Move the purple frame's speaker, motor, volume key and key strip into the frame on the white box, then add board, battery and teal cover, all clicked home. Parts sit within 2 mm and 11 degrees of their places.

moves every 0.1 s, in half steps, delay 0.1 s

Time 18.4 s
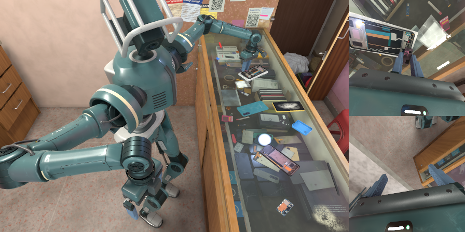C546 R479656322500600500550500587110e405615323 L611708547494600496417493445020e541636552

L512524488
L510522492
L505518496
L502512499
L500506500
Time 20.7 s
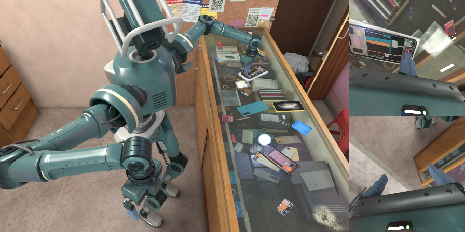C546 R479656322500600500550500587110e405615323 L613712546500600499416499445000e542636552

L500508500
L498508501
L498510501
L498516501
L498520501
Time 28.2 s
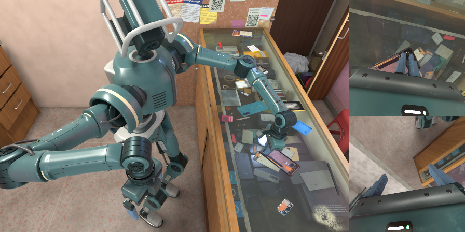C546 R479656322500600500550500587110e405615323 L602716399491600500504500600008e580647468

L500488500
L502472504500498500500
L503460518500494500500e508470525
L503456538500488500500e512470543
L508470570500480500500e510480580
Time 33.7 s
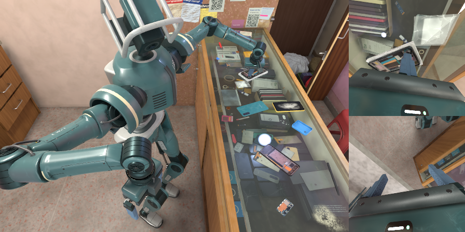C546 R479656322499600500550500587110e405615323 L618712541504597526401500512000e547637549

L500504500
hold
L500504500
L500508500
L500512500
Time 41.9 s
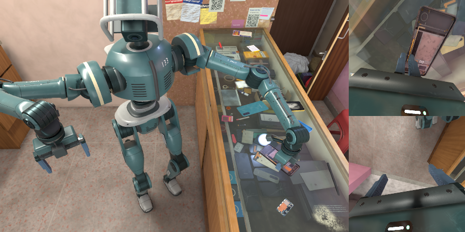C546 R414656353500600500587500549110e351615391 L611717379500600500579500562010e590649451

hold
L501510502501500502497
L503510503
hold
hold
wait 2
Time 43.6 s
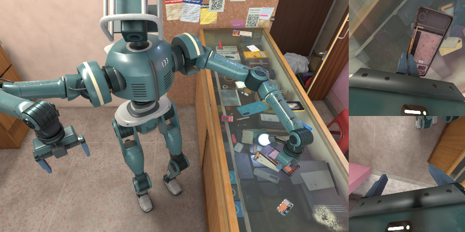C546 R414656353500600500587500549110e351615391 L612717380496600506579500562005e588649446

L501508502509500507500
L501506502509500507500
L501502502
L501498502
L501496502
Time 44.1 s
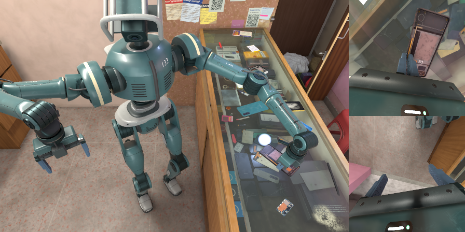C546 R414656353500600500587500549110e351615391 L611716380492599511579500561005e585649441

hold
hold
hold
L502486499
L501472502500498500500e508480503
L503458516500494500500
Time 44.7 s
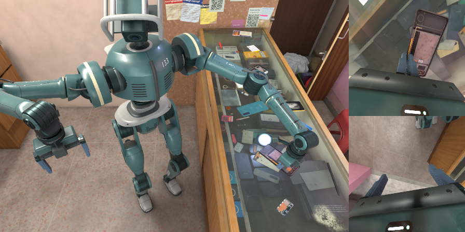C546 R414656353500600500587500549110e351615391 L612714380491599511579500561005e586647442

L505456537500490500500
L511470571500482500500
L516490600501476502500
L519500618501472502500
L519502622501470502500
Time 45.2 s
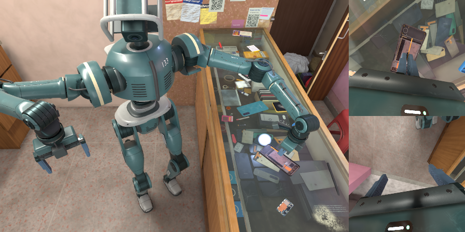C546 R414656353500600500587500549110e351615391 L614707397490599510569500573005e595644466

L517500623500468500500
L517500623500468500500
L520500624501470502500
L520500624501470502500
L519500622500470500500
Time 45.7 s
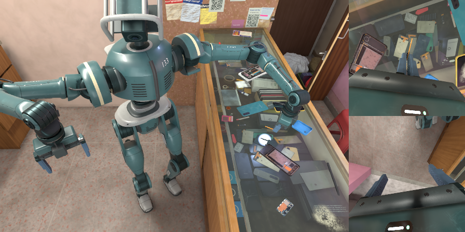C546 R414656353500600500587500549110e351615391 L620707431488599506545500589005e594640498

L519500622500470500500
L519500622501468502500
L520500620500468500500
L519500622500470500500
L520500624502470499500e459482567
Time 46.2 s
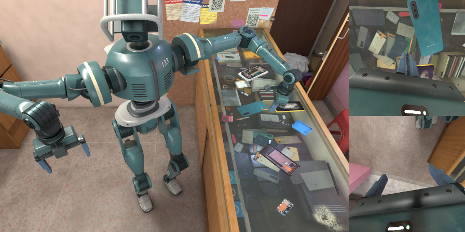C546 R414656353500600500587500549110e351615391 L625707463486599502517500599005e585633521

L520500624502468499500e459488558
L519500622500470500500
L520498624500470500500
L519500622500470500500
L519500622500468500500
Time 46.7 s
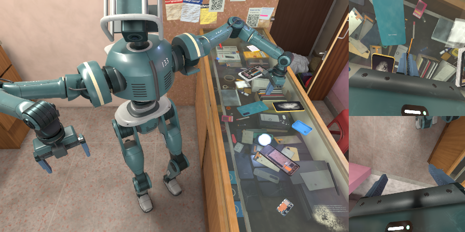C546 R414656353500600500587500549110e351615391 L630707497486599498488500599005e574629534

L521500621502468499500
L522500623502470499500e485504515
L520500620502472499500e493512509
L518498610500472500500
L515498598502476499500
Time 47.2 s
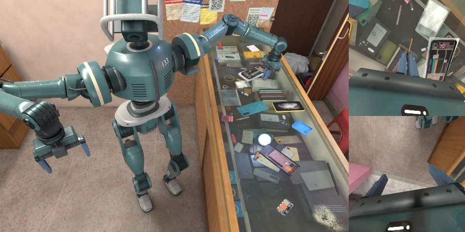C546 R414656353500600500587500549110e351615391 L635707530487599494461500592005e570630537

L514500579502480499500
L511500563502484499500
L509500546500488500500
L505500533501492502500
L504500514
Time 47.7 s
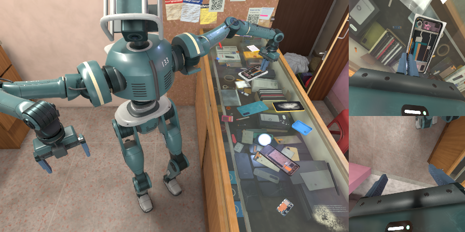C546 R414656353500600500587500549110e351615391 L638707548488599492447501585005e574634534

L502500504
hold
hold
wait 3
L498508501
L497516499
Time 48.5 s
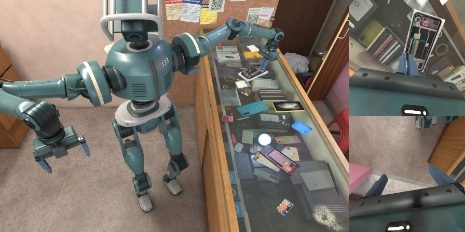C546 R414656353500600500587500549110e351615391 L638708549488599493446500584005e574634534

L500522496499500498500
L500526496
L499524498
L500518500
L500510500
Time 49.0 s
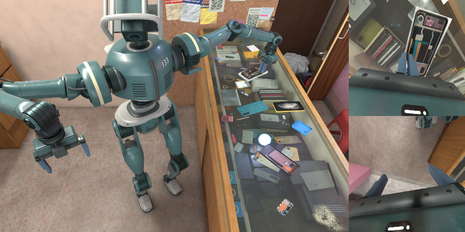C546 R414656353500600500587500549110e351615391 L638713548488599492446500584005e575636533

L500506500502500499500
L498506501504498494500
L498506501508500488500
L498508501509500485500
L500510500508500488500
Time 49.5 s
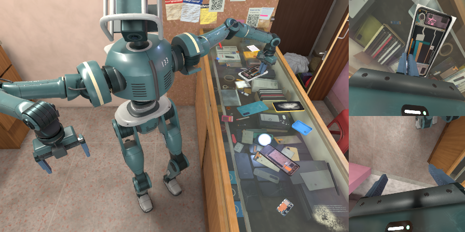C546 R414656353500600500587500549110e351615391 L638714548496600497446500584005e571633537

L500510500505500491500
L500512500502500495500
hold
L500512500500500500510
L500508500500500500508
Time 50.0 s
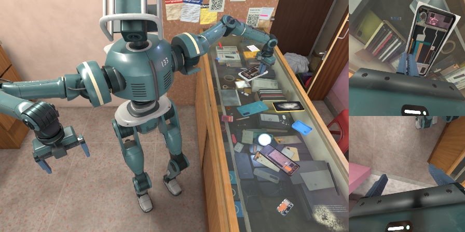C546 R414657353500600500587500549110e351615391 L638714548501600500446501584007e568632539

L499504503
L498502505501498502500
hold
hold
L498486501
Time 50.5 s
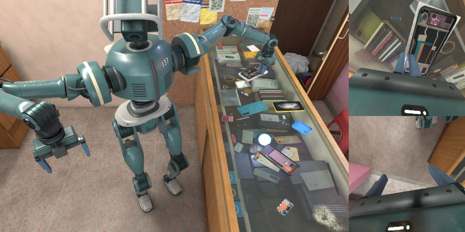C546 R414656353500600500587500549110e351615391 L638714548500600500446500584013e568632539

L498470501
L500462500
L502464499
L501478502
hold
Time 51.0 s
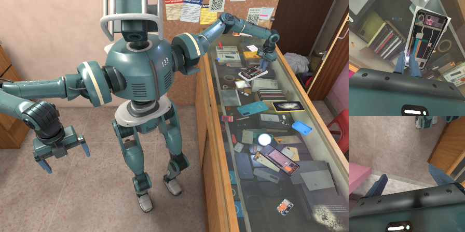C546 R414656353500600500587500549110e351615391 L638706548500600500446500584013e566629540

hold
hold
hold
B500500493
B500500480
L499500498 B500500464
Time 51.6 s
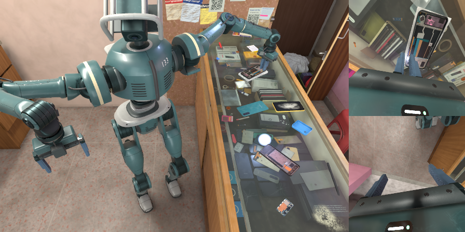C546 R411656354500600500588500547110e350615394 L640706544500600500448500585013e568629538

B500500451
B500500441
B500499433
B500499429
B500500427
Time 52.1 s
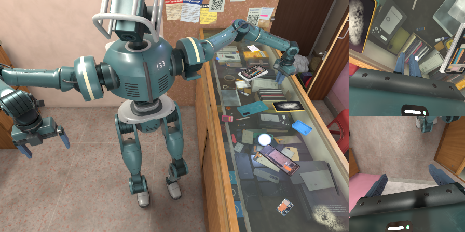C546 R388656368500600500597500526110e337615421 L653706502500600500468500595013e582629512

B500500428
B500500433
B501500441
B501500451
B500500463
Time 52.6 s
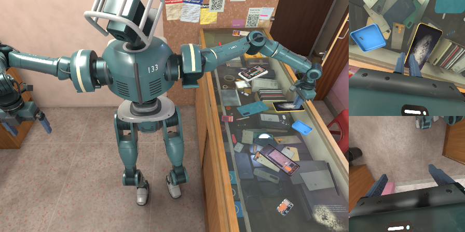C546 R369656388500600500600500502110e331615451 L658706456500600500491500600013e591629482

B499500477
hold
hold
hold
hold
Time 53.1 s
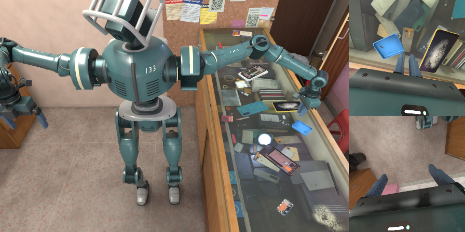C546 R366656392500600500600500498110e331615457 L657706448500600500495500600013e592629478

hold
L495500489500508500537
L486500473500516500500
L479500455500528500500
L470500439500540500500
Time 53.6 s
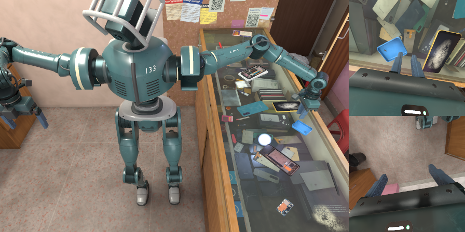C546 R366656392500600500600500498110e331615457 L655706443500600500507500600033e592628477

L461500419500552500500
L455500404500562500500
L448502392501570502500
L446502388501572502500
L446502388499572503500
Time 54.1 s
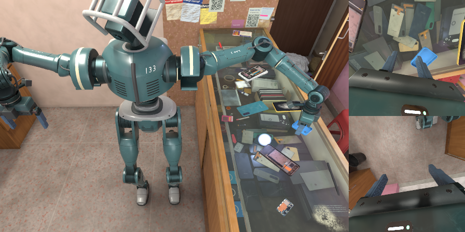C546 R366656392500600500600500498110e331615457 L642706417500600501561500579050e594628470

L447500390498570501500
L446500388500572500500
L446500388500572500500
L446502388501572502500
L448502387501570502500
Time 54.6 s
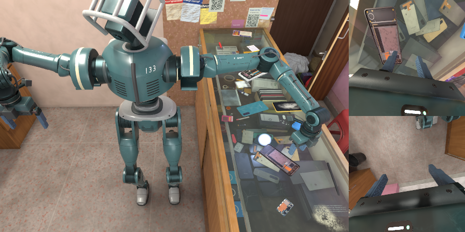C546 R366656392500600500600500498110e331615457 L628706387500600500597500523050e598633453

L448500387500572500500
L446500388498572501500
L446500388498572501500
L448500392500570500500e479516405
L454500400500564500500
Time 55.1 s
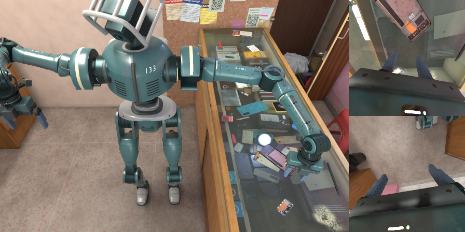C546 R366656392500600500600500498110e331615457 L614707357500600500591500458050e595639428

L457500409500556500500
L464502426500548500500
L473500442500538500500
L482498458498528501500
L486500471498518501500
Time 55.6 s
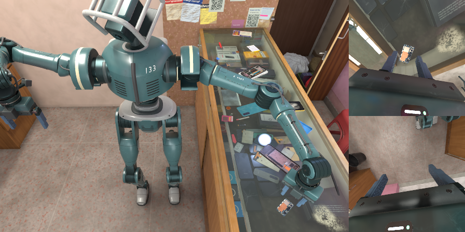C546 R366656392500600500600500498110e331615457 L605706338500600500566501425050e587642410

L492500486499510498500
L498500496
L500500500500500500500
hold
L500500500
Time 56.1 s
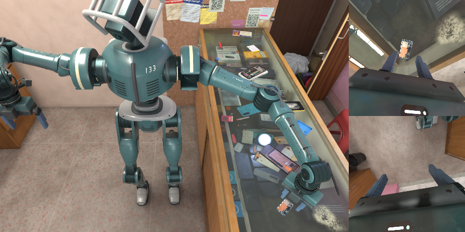C546 R366656392500600500600500498110e331615457 L604706336500600500563500422050e586642409

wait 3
L498512501
L499526503500498500500
L497540503
L497546503500498500500
L497540503
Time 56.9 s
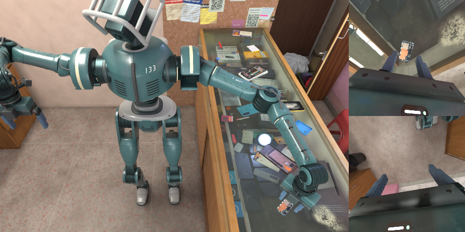C546 R366656392500600500600500498110e331615457 L603713337500600500564500423050e586645408

L501528502
L500514500
L500506500
L500502500
hold
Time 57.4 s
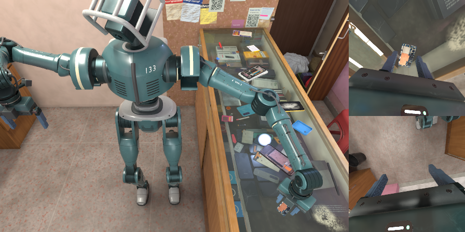C546 R366656392500600500600500498110e331615457 L603718337500600500564500423050e585647408

hold
L500500500500500500481
hold
hold
hold
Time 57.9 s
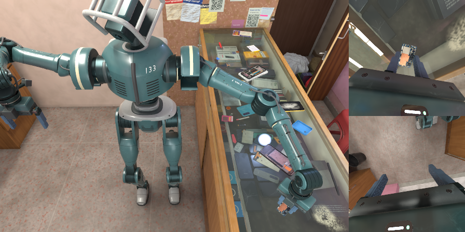C546 R366656392500600500600500498110e331615457 L603718337500600500564500423035e585647408

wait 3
L500490500
L500478500
L500464500e507478506
L500454500
L500456500
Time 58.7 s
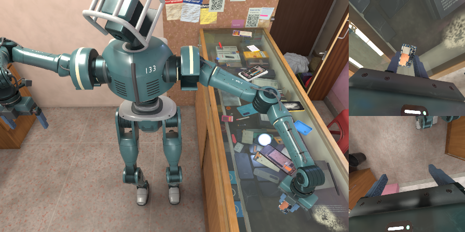C546 R366656392500600500600500498110e331615457 L603711337500600500564500423035e587643409

L499466498
L500482500
hold
L500500500
hold
B499500501
B493500506
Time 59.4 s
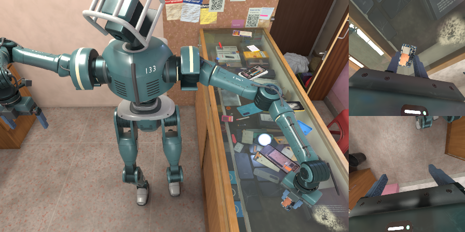C546 R366656392500600500600500498110e331615457 L603706337500600500564500423035e587642410

B480501514
B466501524
B454501533
B446501539
B440501543
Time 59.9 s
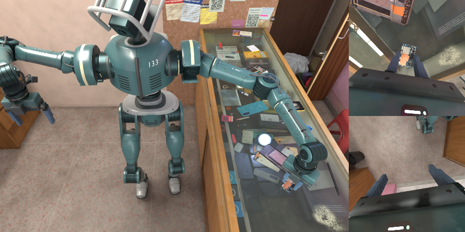C546 R372656400500600501600500507110e332615463 L613707365500600500570500429035e592642441

B438501544
B441501542
B448501538
B457501531
B469501523
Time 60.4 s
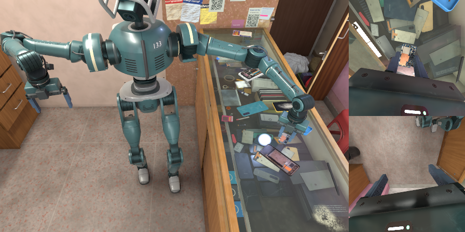C546 R382656419500600500598500522110e333615473 L626706420500600500580500440035e593642490

B483501513
B493501506
B490505508
B478511518
B464517529
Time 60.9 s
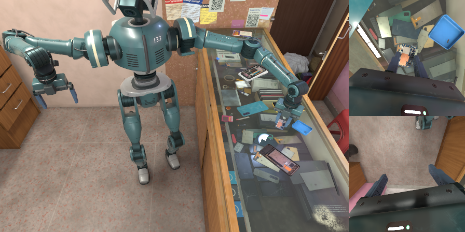C546 R386657423500600501596500527110e335615476 L629707436500600501583500444035e594642505

B454520536
B447523542
B444524544
B444525544
B447523542
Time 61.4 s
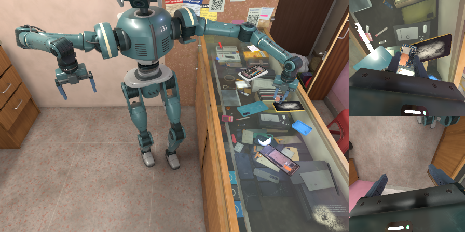C546 R404656443499600500591500540110e346615488 L643707492500600500590500457035e597642556

B454520537
B465515529
B477510519
B490505508
hold
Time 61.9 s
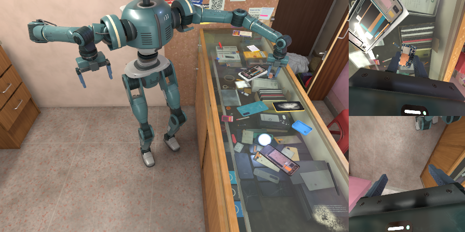C546 R415656459499600500587501550110e352615496 L647706534500600500594500467035e595642588

hold
hold
hold
hold
hold
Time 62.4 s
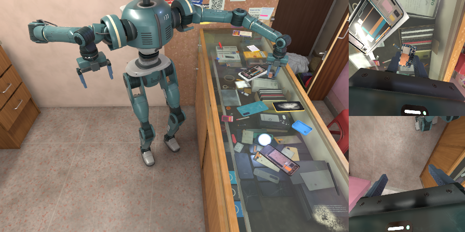C546 R415656458500600500587500550110e352615496 L647706533500600500594500467035e595642587

hold
L498500510500492500500
L495500519499482498500
L492502532499470498500
L490502543498460496500
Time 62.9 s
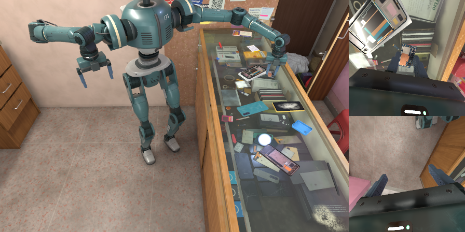C546 R415656458500600500587500550110e352615496 L646707537501600500598499479035e595641592

L487502557500448496500
L484500565500438496500
L484502565500436496500
L486502560500442496500
L489502550501452497500
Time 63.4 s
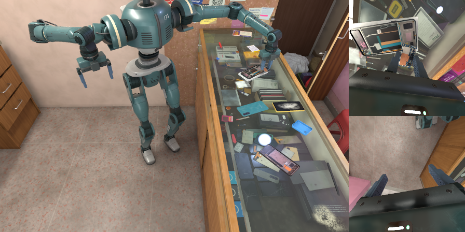C546 R415656458500600500587500550110e352615496 L642707553505600501595495532035e592639609

L489500541501460497500
L492500532501470497500
L496500521502480499500
L498502510
L499502503500496500500
